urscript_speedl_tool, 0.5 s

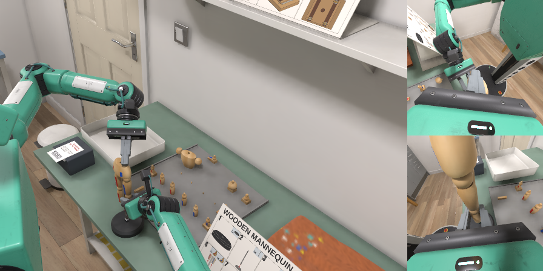R -193 873 828, -59 49 64, 74 1 68, 21. L -191 720 831, 3 57 -82, -100 0 -4, 0. Base. Camera 1795, 3 60 80, 100 -5 0

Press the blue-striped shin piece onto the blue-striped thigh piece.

speedl(in_tool([0.010, 0.000, -0.005, 0.00, 0.00, 0.00]), a=5) # right
rq_move(255) # right
speedl(in_tool([-0.007, 0.000, 0.004, 0.00, 0.00, 0.00]), a=5) # left
rq_move(255) # left
set_base([0.000, 0.000, 0.000])
